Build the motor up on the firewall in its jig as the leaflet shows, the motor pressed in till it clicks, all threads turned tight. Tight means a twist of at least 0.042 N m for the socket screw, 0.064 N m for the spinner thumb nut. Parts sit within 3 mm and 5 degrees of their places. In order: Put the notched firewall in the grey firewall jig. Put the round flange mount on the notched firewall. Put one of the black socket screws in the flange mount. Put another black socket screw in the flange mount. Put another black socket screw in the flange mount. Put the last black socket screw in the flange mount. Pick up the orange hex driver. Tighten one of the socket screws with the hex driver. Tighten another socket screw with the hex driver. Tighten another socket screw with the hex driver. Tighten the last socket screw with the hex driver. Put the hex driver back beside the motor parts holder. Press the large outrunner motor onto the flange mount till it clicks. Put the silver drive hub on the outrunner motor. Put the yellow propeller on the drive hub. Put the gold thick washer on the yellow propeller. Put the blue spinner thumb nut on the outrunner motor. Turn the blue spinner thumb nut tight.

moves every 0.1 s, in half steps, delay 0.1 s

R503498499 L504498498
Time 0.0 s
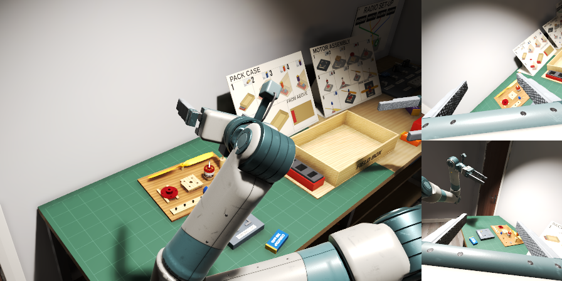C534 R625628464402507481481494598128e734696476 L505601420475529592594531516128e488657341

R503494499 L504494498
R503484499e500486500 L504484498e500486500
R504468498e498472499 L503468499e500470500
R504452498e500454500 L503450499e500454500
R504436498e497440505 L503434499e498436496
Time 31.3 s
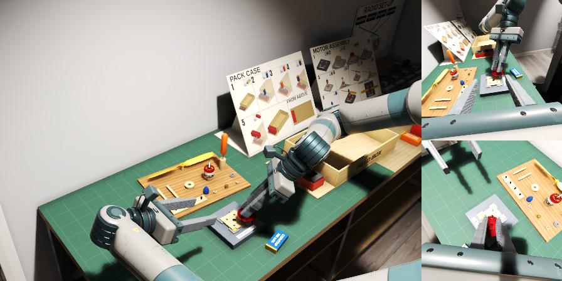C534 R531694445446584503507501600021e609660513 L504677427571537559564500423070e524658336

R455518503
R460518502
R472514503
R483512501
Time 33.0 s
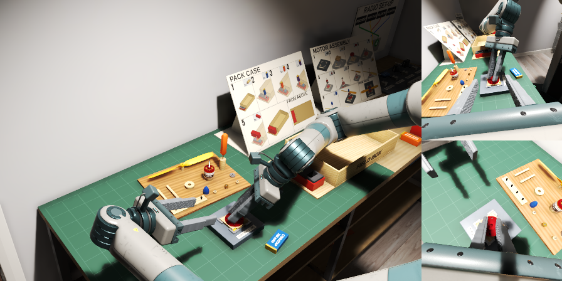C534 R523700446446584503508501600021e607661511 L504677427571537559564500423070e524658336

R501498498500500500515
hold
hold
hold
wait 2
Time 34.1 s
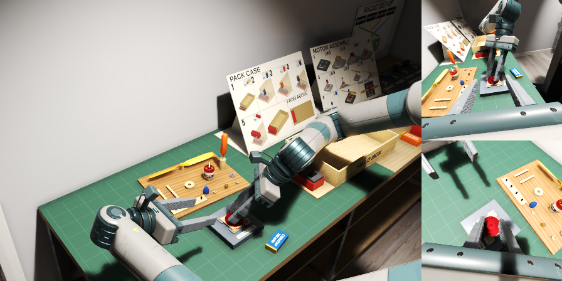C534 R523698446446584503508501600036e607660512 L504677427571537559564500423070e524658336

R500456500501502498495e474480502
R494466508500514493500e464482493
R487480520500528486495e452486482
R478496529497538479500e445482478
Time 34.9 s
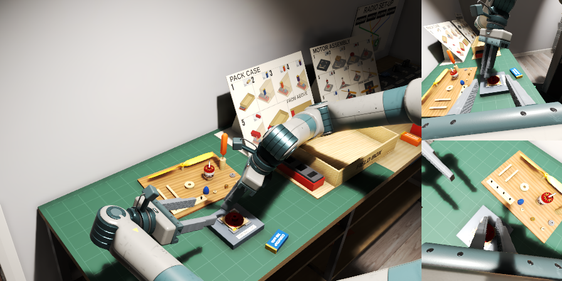C534 R518694453461591514536501593016e593652510 L504677427571537559564500423070e524658336

R470504538491546477500e451450498
R470504538488546478500e456458495
R468502537487546480500e459460492
R468502537486548481500e465468491
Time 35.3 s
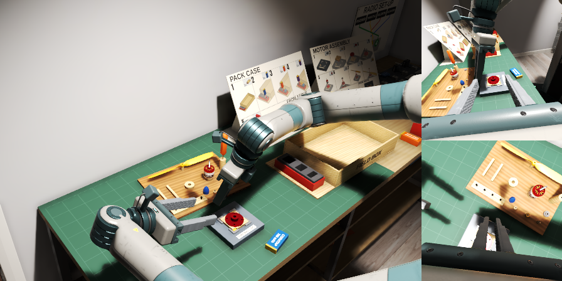C534 R513695459476596516557500582016e586645509 L504677427571537559564500423070e524658336

R468504534486548481500
R468504534485546483500
R469504532482546483500
R469502532481546485500
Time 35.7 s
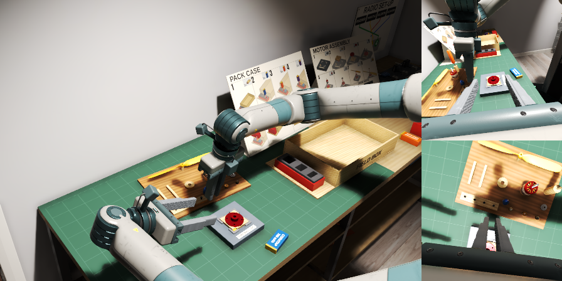C534 R507696465491599511578500563016e582642507 L504677427571537559564500423070e524658336

R471502529480546487500
R476502522482546488500
R480502516481544490500
R487510508486534493500
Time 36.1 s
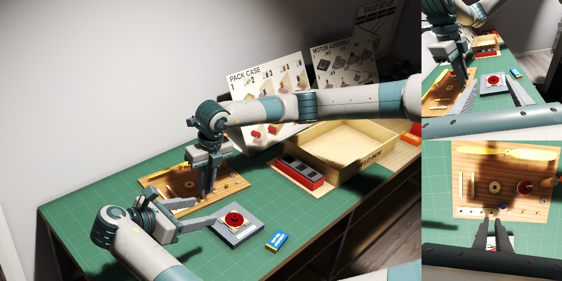C534 R504697468498600503589500545016e579642505 L504677427571537559564500423070e524658336

R495516504
R499518502
R500516500500502500500
hold
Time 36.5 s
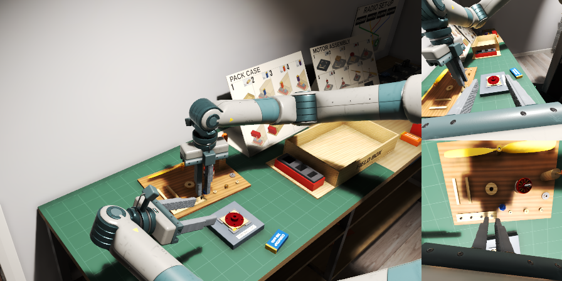C534 R503699469500600499593500537016e580643504 L504677427571537559564500423070e524658336

hold
hold
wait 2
R502510501
R501520503
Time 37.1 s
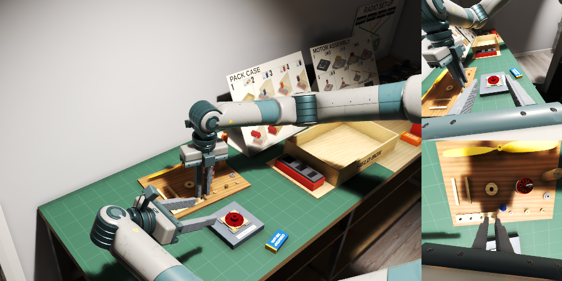C534 R503700469500600500593500537016e580644504 L504677427571537559564500423070e524658336

R501526503
R500524500
R500516500
R501510498
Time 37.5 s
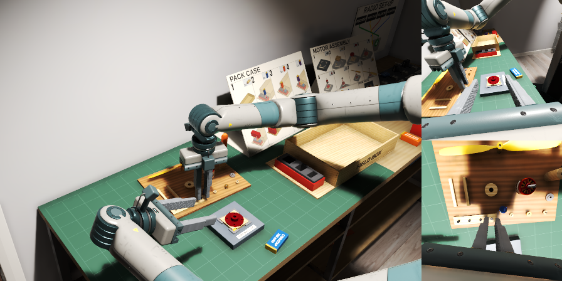C534 R502704470501600500593500537016e580645504 L504677427571537559564500423070e524658336

hold
R503502499
hold
R503498499500500500494
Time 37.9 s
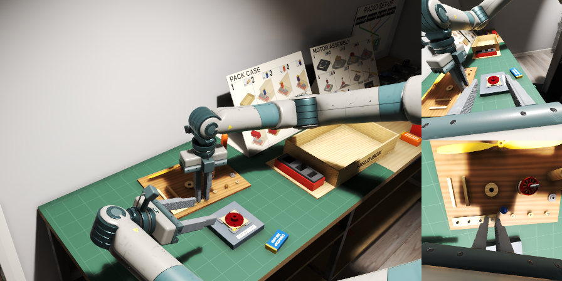C534 R502705469501600500593500537016e580645503 L504677427571537559564500423070e524658336

hold
hold
R501498498500500500497
hold
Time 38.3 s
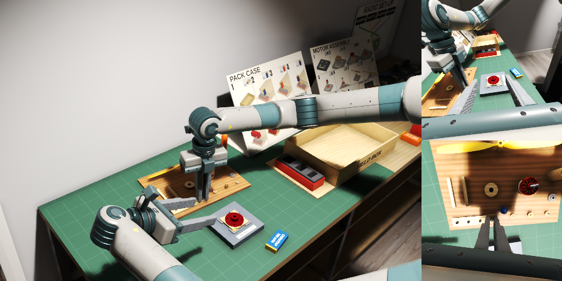C534 R503705470501600500593500537006e580645504 L504677427571537559564500423070e524658336

R501498498500500500497
hold
hold
R501496498500500500504
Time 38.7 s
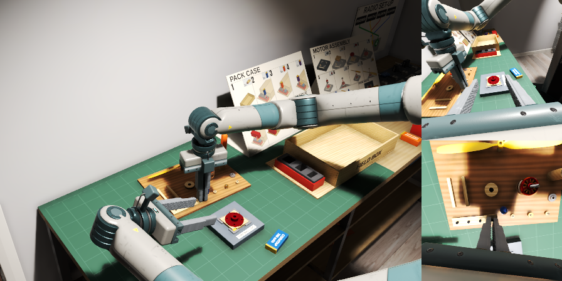C534 R502705470501600500593499537005e580645503 L504677427571537559564500423070e524658336

R501494498
R501488498
R503482499
R503472499
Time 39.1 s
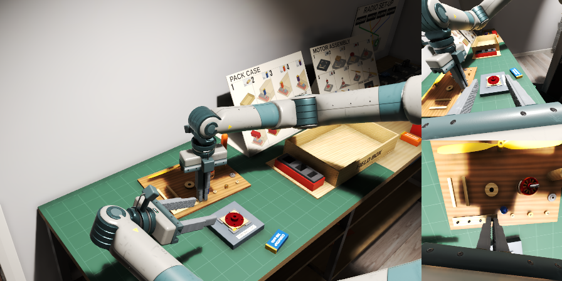C534 R502704469501600500593499537006e580645504 L504677427571537559564500423070e524658336

R502462501
R500462500
hold
hold
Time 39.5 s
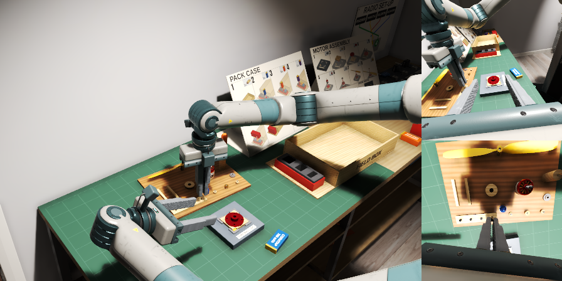C534 R502699470501600500593500537006e579643504 L504677427571537559564500423070e524658336

hold
hold
hold
R513494484502504501500
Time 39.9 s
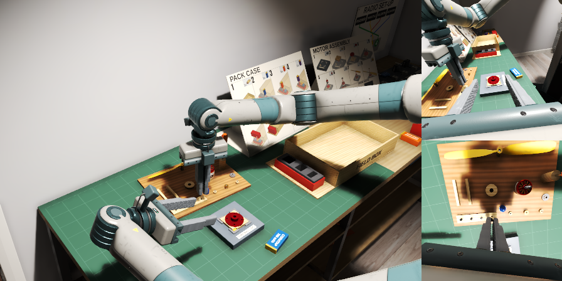C534 R502699470501600500593499537006e579643504 L504677427571537559564500423070e524658336

R525492469502510501500
R545486443502514501500e504498505
R564482422500516500500e502486511
R575480408498516499500e497476515
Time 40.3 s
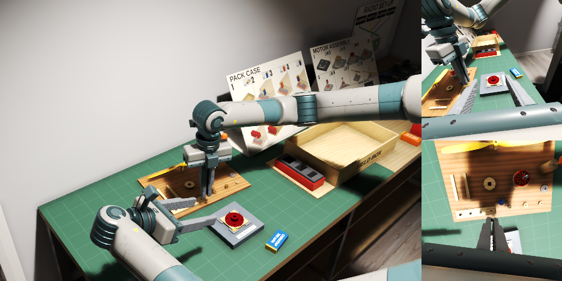C534 R507697463500600501595500532006e580643505 L504677427571537559564500423070e524658336

R581478400498516499500e491468513
R582478398498516499500e486474503
R581478400498516499500e479470498
R573482412499516497500e479480491
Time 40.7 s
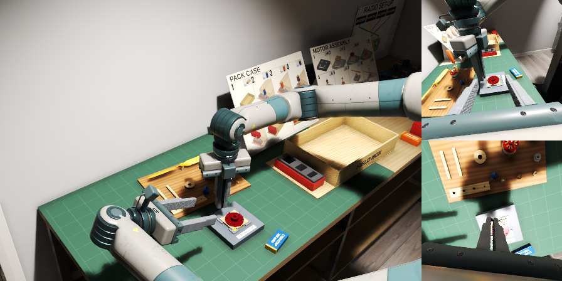C534 R519694448499600500597501523006e579639507 L504677427571537559564500423070e524658336

R559486429499516497500e482490488
R538498453
R521510476
R509518489
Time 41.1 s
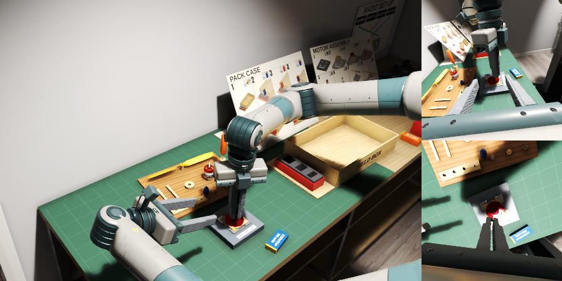C534 R526694439500600500599500517006e577638505 L504677427571537559564500423070e524658336

R505516496
hold
hold
hold
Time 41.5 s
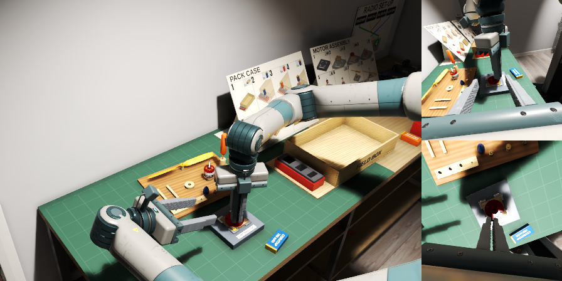C534 R526696439501600500599499517006e577639505 L504677427571537559564500423070e524658336

hold
R499504502
R498508503
R498512503
R499514502
R500512500
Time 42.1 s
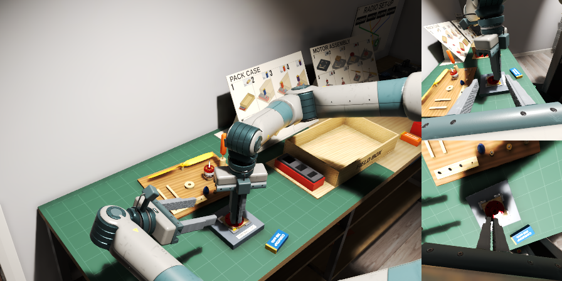C534 R526697439501600500599499517006e578640505 L504677427571537559564500423070e524658336

R503512499
R503508499
R503508499
R501506498
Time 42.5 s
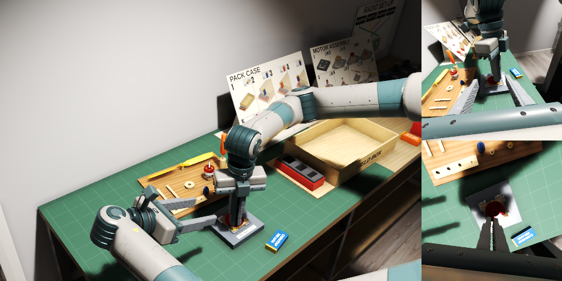C534 R526699439501600500599499517006e578640505 L504677427571537559564500423070e524658336

R501508498
R501508498
R503508499
hold
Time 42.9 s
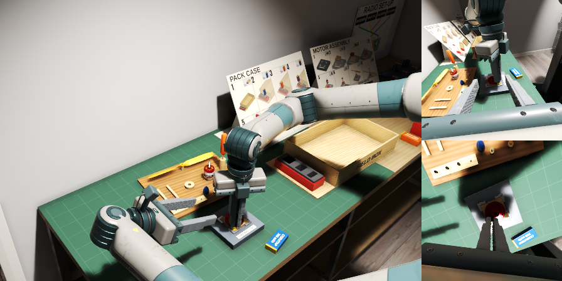C534 R525701439501600500599499517006e578641505 L504677427571537559564500423070e524658336

R503502499
hold
hold
R503500499500500500510
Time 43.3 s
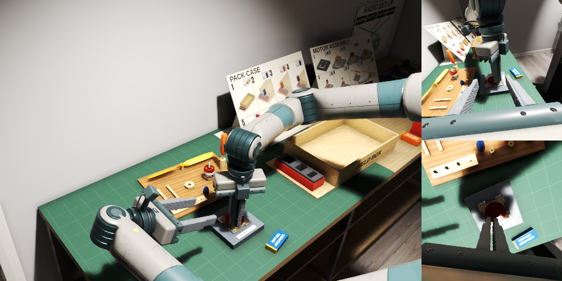C534 R525701439500600500599500517006e578641505 L504677427571537559564500423070e524658336

hold
hold
R501498498
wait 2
R501496498
R501492498
R501486498
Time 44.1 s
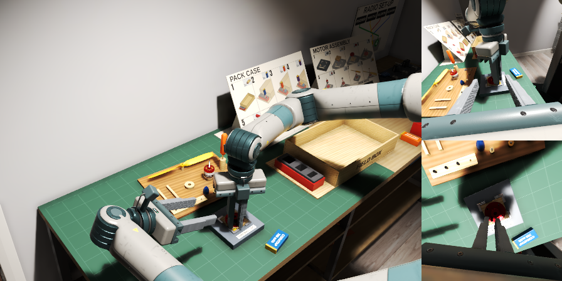C534 R526701439500600500599500517016e578641505 L504677427571537559564500423070e524658336

R503478499
R502470501
R497464505
R476472522500494500500
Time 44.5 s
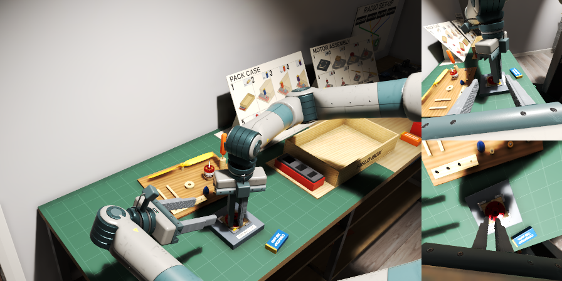C534 R525698439500600500599500517016e578640505 L504677427571537559564500423070e524658336

R449484545500486500500
R420496570500480500500
R401500588500476500500
R391502596500476500500
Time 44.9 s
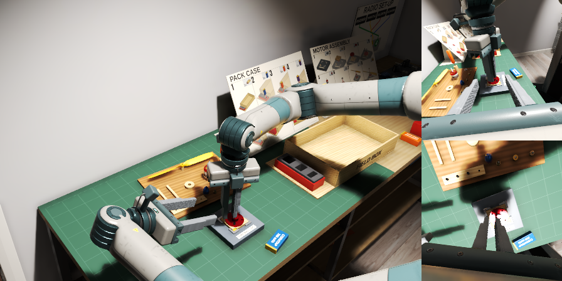C534 R518696446501600500597499523016e576635506 L504677427571537559564500423070e524658336

R390502597499476502500
R403502585499476502500
R423504569501478503500
R450510543501482503500
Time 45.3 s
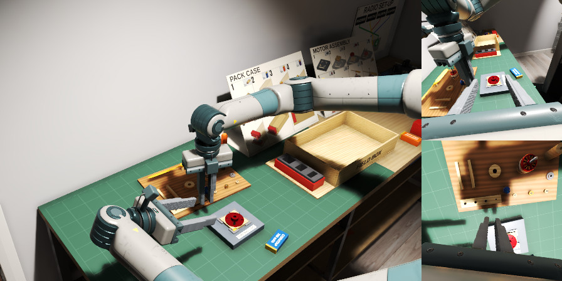C534 R502697461501600499594499535016e573631505 L504677427571537559564500423070e524658336

R475516524
R492518509
R498516503
hold
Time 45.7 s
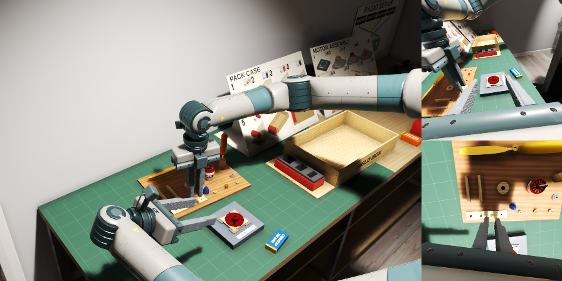C534 R497699465501600499591500541016e572631504 L504677427571537559564500423070e525658336

R501504498
hold
hold
hold
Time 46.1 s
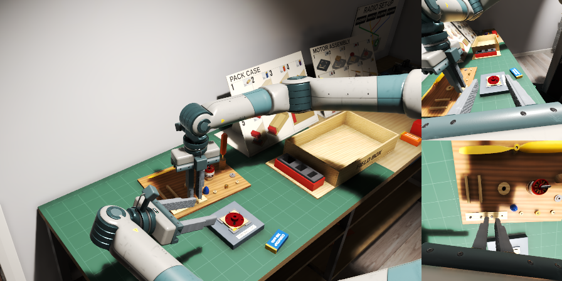C534 R497700465500600500591500541016e572631504 L504677427571537559564500423070e525658336

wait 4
R500510500
R499520502
R499528502
R499524502
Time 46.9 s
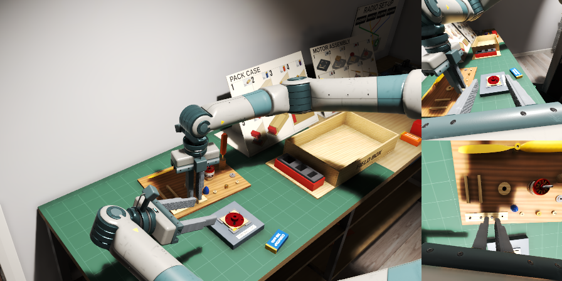C534 R497702465501600500591500541016e572632504 L504677427571537559564500423070e524658336

R500518500
R501510498
hold
hold
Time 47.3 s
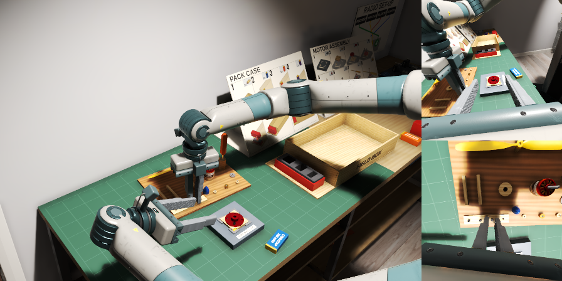C534 R496705465500600500591500541016e573634503 L504677427571537559564500423070e524658336

hold
R503498499500500500494
hold
R503498499500500500497
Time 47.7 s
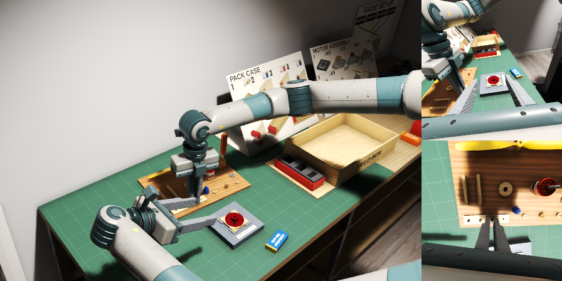C534 R496705465500600500591500541009e573634503 L504677427571537559564500423070e524658336

hold
R501498498500500500497
hold
R501496498
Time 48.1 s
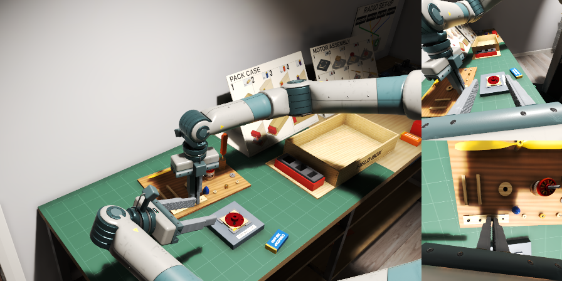C534 R496705465501600500591500541005e573634503 L504677427571537559564500423070e524658336

R501494498500500500504
R503488499
R503480499
R503472499
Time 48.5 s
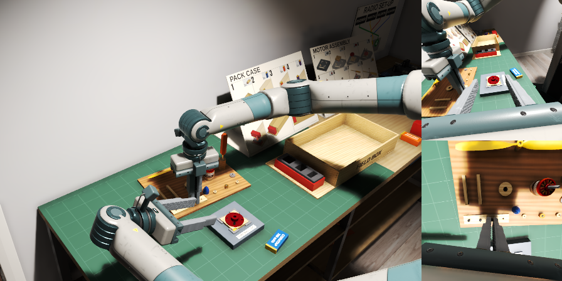C534 R496704465501600500591500541006e573633503 L504677427571537559564500423070e524658336

R501462498
R501464498
hold
R503486499
